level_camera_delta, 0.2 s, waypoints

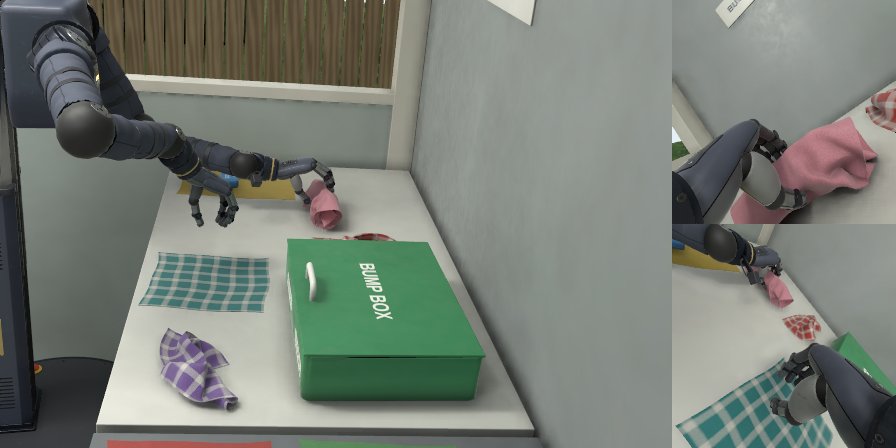R -220 724 1669, 0 100 0, 87 0 50, 29, tips 15 25 124, 21 69 126, 4 69 125, -13 69 121, -27 71 109. L 32 770 2008, 72 69 6, -69 72 -6, 48, tips 18 0 124, 20 -64 126, 4 -62 126, -13 -60 123, -27 -63 109. Base. Camera 832, 3 39 92, 100 -8 0

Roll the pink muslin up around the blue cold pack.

R500500500500500500499t500500500i500500499m500500500r500500500l500500500 L498503499499500512485t498473499i500514496m500508497r501505498l500502500 B500500500
